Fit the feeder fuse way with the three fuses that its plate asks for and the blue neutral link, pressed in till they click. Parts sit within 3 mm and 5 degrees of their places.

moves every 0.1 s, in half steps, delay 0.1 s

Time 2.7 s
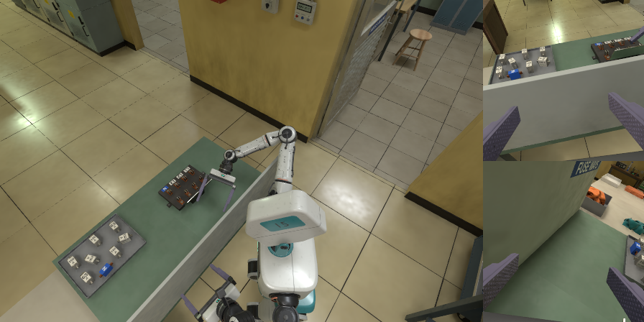C552 R467790404464546419407478529128e560732470 L464757311440557557568499573128e500770218

hold
R500494500 L500494500
R500480500e500482500 L500482500e500482500
R500464500e500464500 L500464500e500464500
R500454500e500454500 L500452500e498454502
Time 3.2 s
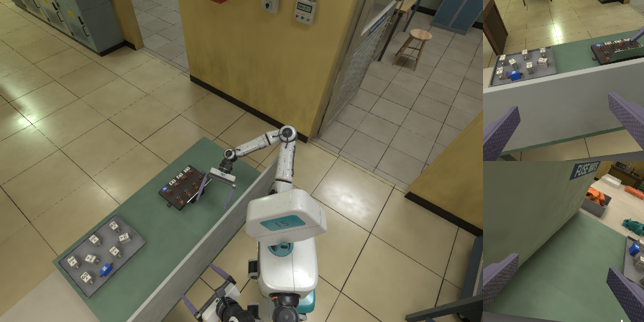C552 R466786405464546419407478529128e560728470 L464753311440557557568499573128e499766218

R500450500e502454498 L500450500e496452503
R500454500e502456498 L500454500e498456502
R500460500e500460500 L500460500e500460500
R500472500e497464504 L500470500e507466495
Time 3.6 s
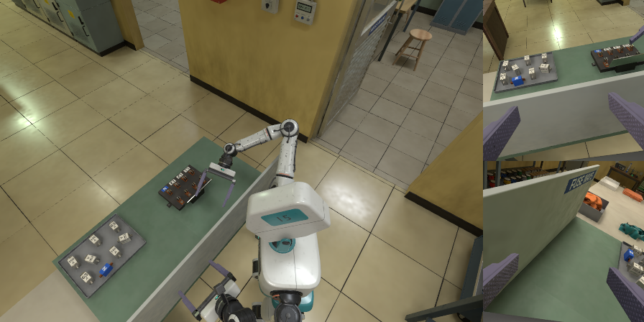C552 R467776404464546419407478529128e561719470 L464743311440557556568499573128e499756219

R500486500e497480504 Le509482495
Re498494502 L500498500
hold
hold
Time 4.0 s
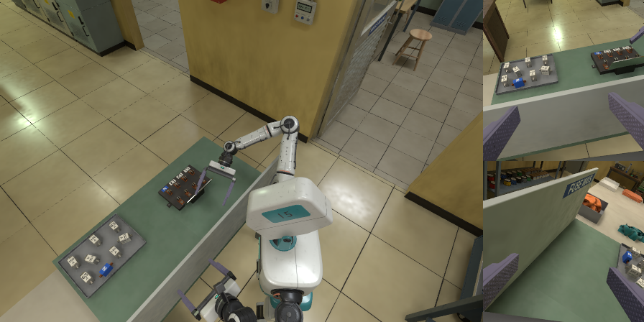C552 R467774404464546419407478529128e560716470 L464741311440557556568499573128e500753218

hold
R498496502500502498460 L498500498500498498500
R496494503501506496460 L495502495498494498500
R493488505503510494460 L489504492497488496500
R491484509503516492500 L483504488497482494500
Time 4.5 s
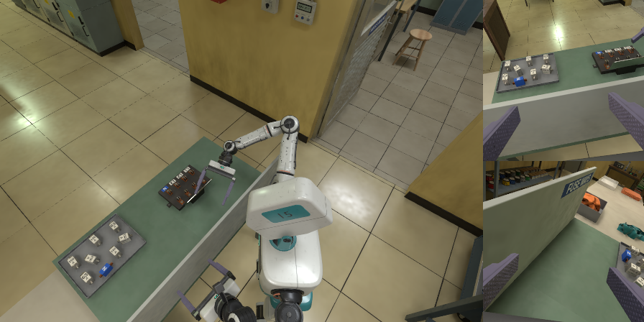C552 R466773405462547420407480532128e561714469 L463741311439558554566499575128e498752219

R486478512505520491500 L476506481495474491500
R484472514506524487460 L473510478493470489500
R482468516506528485460 L471510476494468487500e488460513
R482466518506530485476 L469510476494466487500e499450506
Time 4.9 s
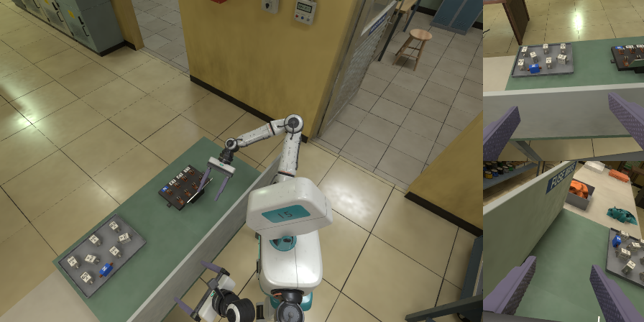C552 R463769407456552427411485544070e563707464 L459743307435564542552498585128e495748222

R483466518506532485500e516454452 L471510474494464487500e501448508
R481466520506532485500e514460455 L471510474494466487500e498452512
R481466520506530485500e508460453 L473510476494468487500e496456514
R481466520506530483500e503462450 L475510476496468487500e496460518
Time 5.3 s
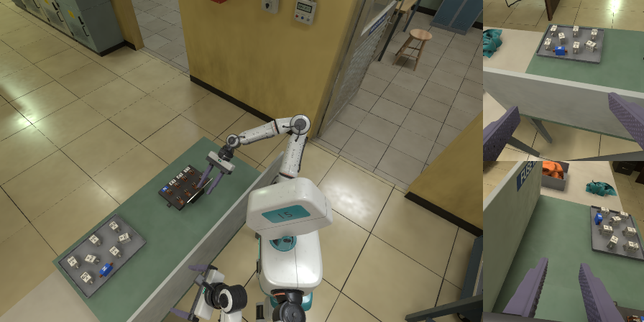C552 R459761411447561442423493563046e566696453 L452745302434572521528498596128e494737224

R483466518506530483500e504476466 L479508479495474489500e498464514
R483466518506530485500e504490486 L484504486495480491500e501470510
R485468518506530485500e501498496 L489502490497486496500e503476506
R487470519506528485500e494498497 L495502495498492498500e504486503
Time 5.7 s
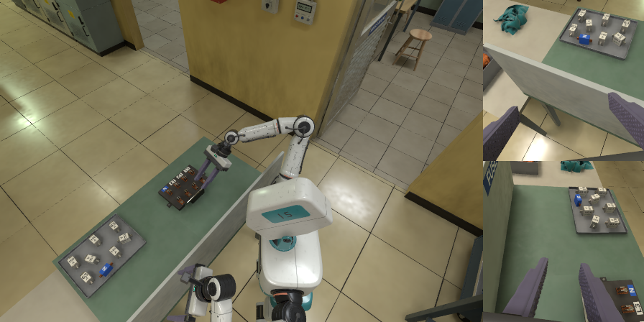C552 R456754415444571458438498578046e567690445 L448747297438578506508500600128e494729227

R488474515504524488500e490496499 L497502496
R491480509503518492500e490496501
R495488507503512494500e492498501 L500500500500500500500
R497492506501508496500e494500499
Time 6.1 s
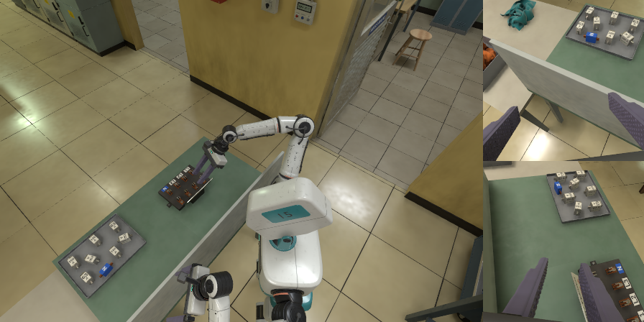C552 R453748418444578470453500588046e565689445 L447747296439579503505500600128e494727228

Re496500499
R498498500500502500500
hold
hold
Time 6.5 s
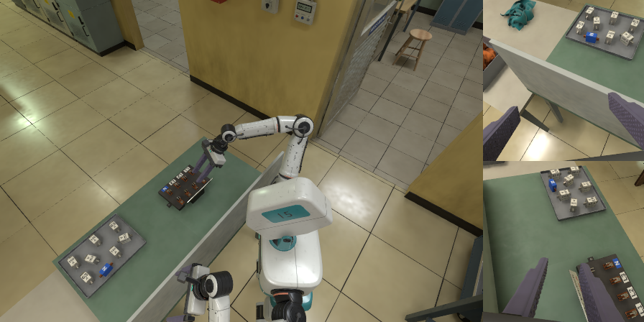C552 R453747419445579473456500590046e565689445 L447747297439579503505500600128e494727228

hold
B499500496
B496500490
R502500500 B493500483
B491500475
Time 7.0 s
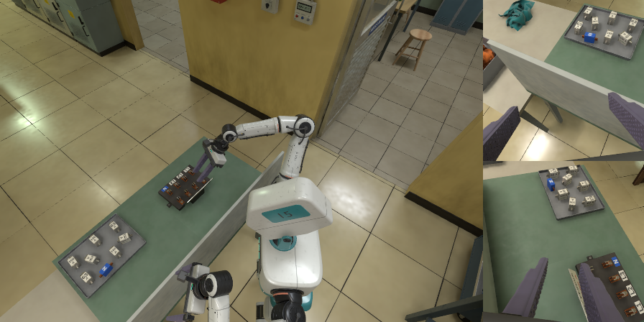C552 R455747421444579474458500591046e569689444 L447747299439579504507500600128e493727229

L502500502 B489500468
R500500502 L500500502 B486501462
R502500502 B483501456
B481501449
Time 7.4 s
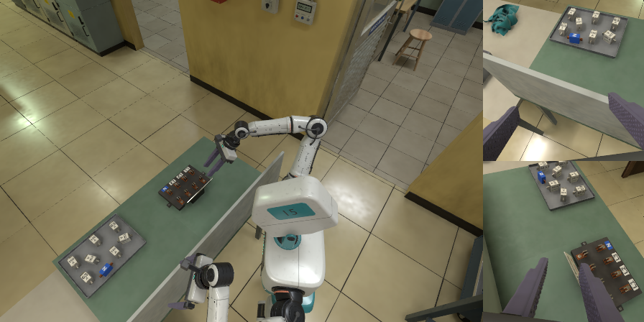C552 R469747431442579480468500595046e587689442 L448747310440579510517500599128e486727237

B479501443
L500500502 B478501438
B476501434
B474502430
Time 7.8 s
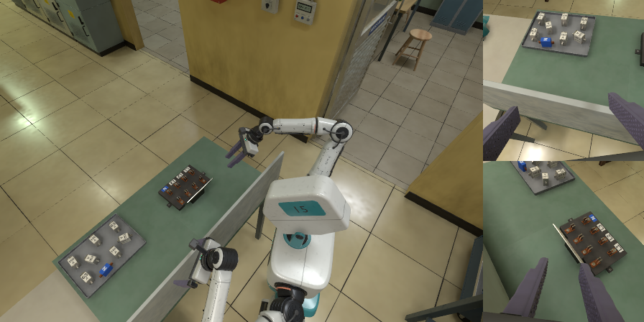C552 R492747443439579489482500598046e607689437 L453747327442579519532500595128e480727247

R502500500 B473502426
B472502422
L500500500 B471502420
B470502418
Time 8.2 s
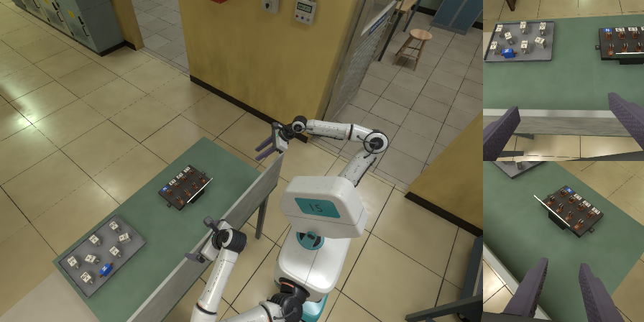C552 R533747454438579505508500600046e647689417 L466747352449579533555500584128e471727271

B469502417
B469503417
B470503417
L500500500 B470502417
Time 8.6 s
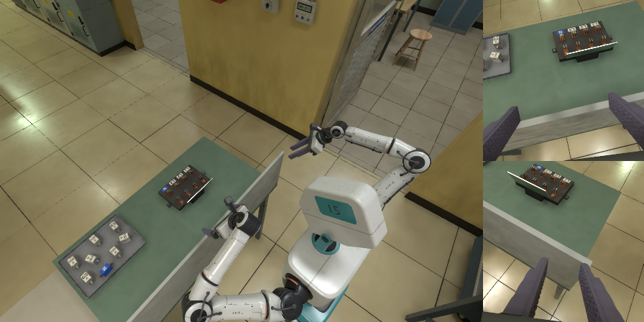C552 R570747455441578518529500596046e669689397 L482747370457579544572500570128e469727287

B470502418
B471502420
B472502423
B473502426
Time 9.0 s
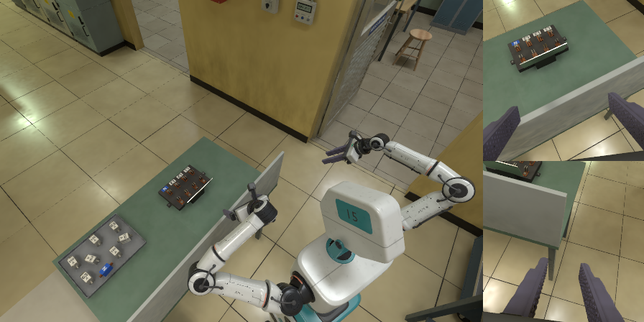C552 R615747445448578534555500584046e697689358 L507747388471579554588500547128e473727314

L498500500 B474502429
B476502434
B478501439
B479501444
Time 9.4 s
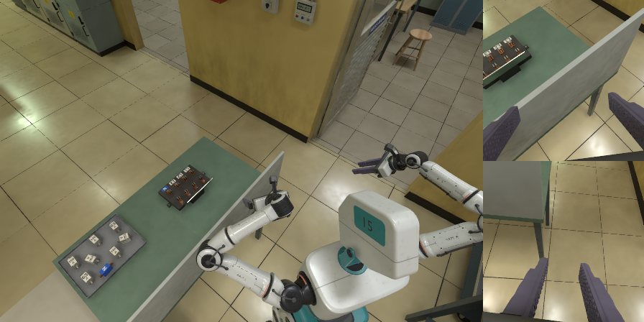C552 R646747430456578544571500571046e708689328 L529747396483579559596500528128e480727331

B481501449
R498500500 B484501455
L498500500 B486500462
B489500469
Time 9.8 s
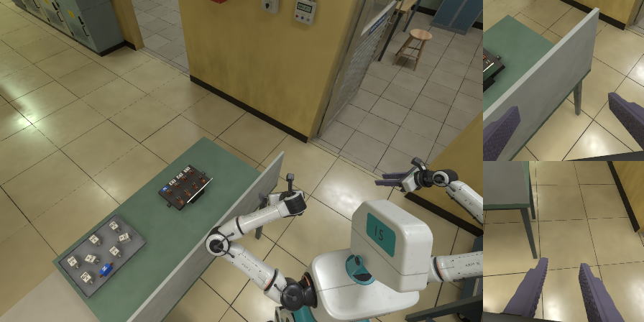C552 R666747415463578550581500559046e711689307 L545747399492579561599500513128e486727341

L498500500 B491500475
B494500482
R498500502 B496500490
L498502500
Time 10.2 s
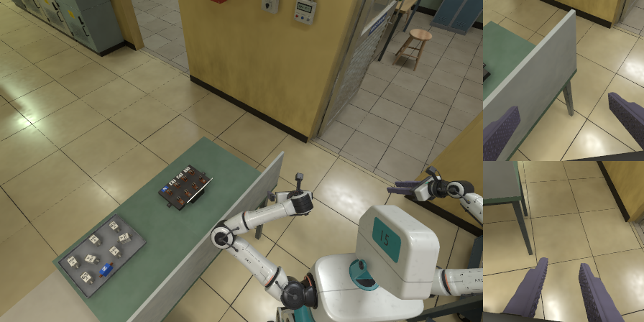C552 R674747407467579552584500554046e712689298 L552747399496579561600500506128e489727345

hold
hold
hold
R500500500
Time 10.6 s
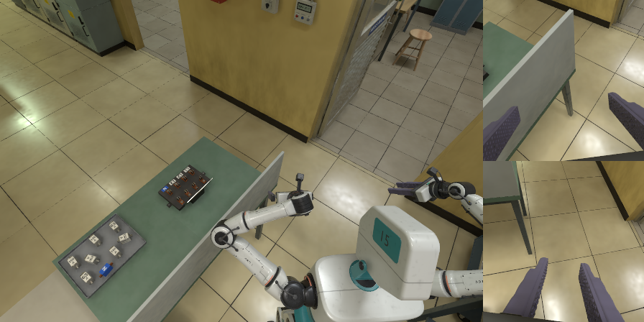C552 R674747407467579552585500553046e712689298 L552747399496579561600500506128e489727344

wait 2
B501500499
B507500492
B517500480
L501502504 B528499467
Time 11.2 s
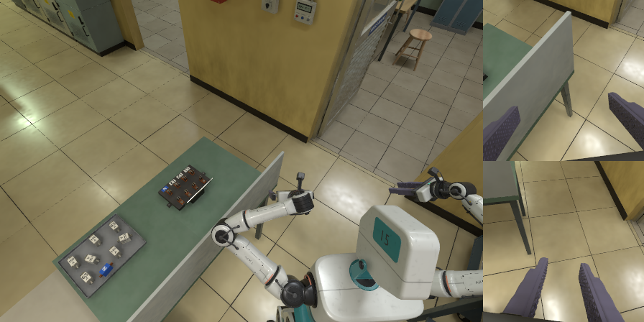C552 R676747407468578553585500552046e712689298 L553747401497579562600500505128e489727346

R503504504 B537498456
L503502504 B546498447
B553497438
B559497431
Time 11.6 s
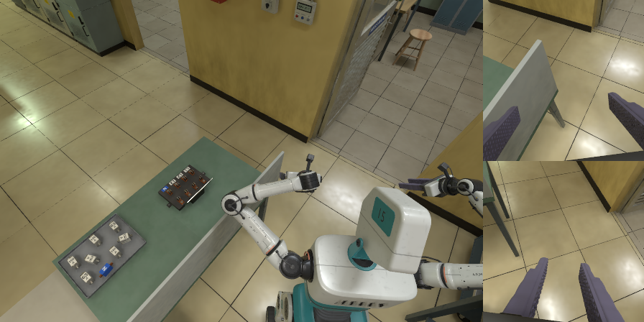C552 R695747415477578558593500537046e712689301 L573747430507579561599500488128e501727388

B562496426
R502500500 B564495424
R502500498 B565495423
B564496425
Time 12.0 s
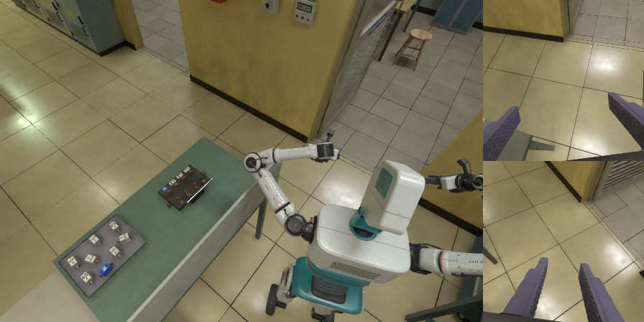C552 R722747420491579561599500515046e713689306 L607747463521579558594500466128e527727438

L502500500 B561496429
B556496434
B549497441
B541498450
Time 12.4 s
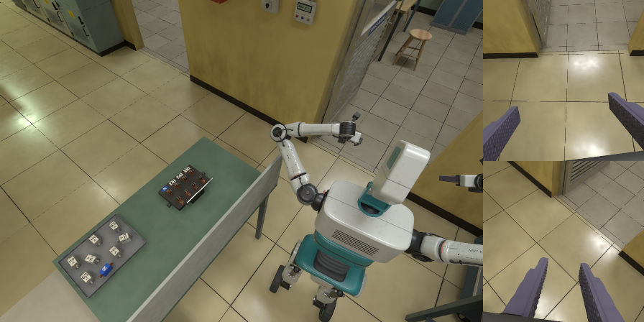C552 R746747420503579562600500495046e714689309 L643748485532579552585500447128e559727477

L496498497 B533499461
R496498499 B523499473
L496498499 B513500485
R496498499 L494498497
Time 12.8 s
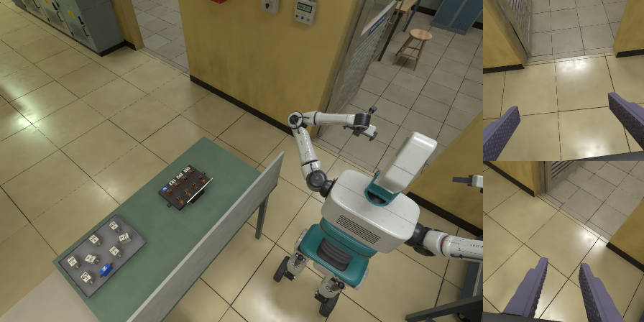C552 R757747418509579561599500486046e715689311 L659748492536579549580500440128e574727490

B502500502
B505500506
B510500508
B514500510
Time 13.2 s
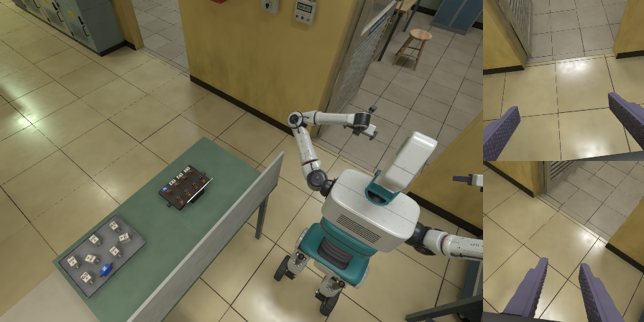C552 R757747421508579561599500487046e717689314 L658747494536579550581500441128e574727492

B517500512
R500500500 B520500515
B523501518
B526501520
